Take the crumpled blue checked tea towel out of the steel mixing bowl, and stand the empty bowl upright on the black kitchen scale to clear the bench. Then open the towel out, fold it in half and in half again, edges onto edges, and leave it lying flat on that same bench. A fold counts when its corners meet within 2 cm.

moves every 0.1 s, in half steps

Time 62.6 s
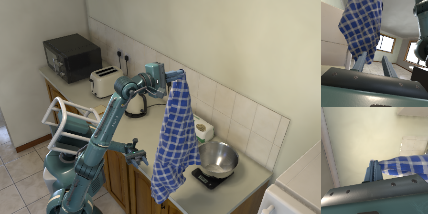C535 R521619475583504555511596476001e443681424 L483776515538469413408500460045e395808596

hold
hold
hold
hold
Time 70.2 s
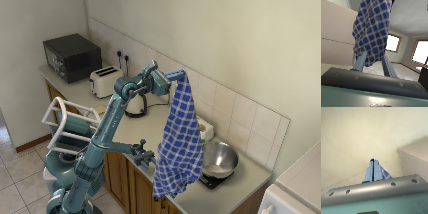C535 R521619475583503555554518417001e444682422 L496779516545472415411500453045e405811593

R500500500514498509500
R499500502522498515500
R497500501527498517500
R496500503530498521500
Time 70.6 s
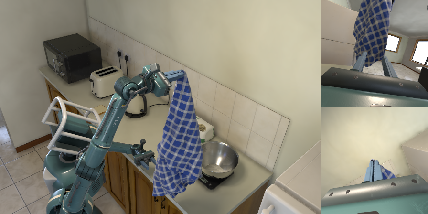C535 R521619475582504556552534422001e444682423 L496779516545472415411500453045e405811593

R497498501535498524500
R498500504538498527500
R498500504542498529500
R498500504545498531500
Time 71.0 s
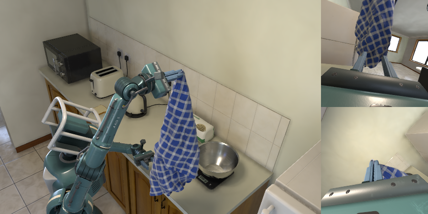C535 R520619476581504559544563435001e444682423 L496779516545472415411500453045e405811593

R496500503548498534500e496498500
R496500503549496537500
R496500505551496538500
R497502505550498539500
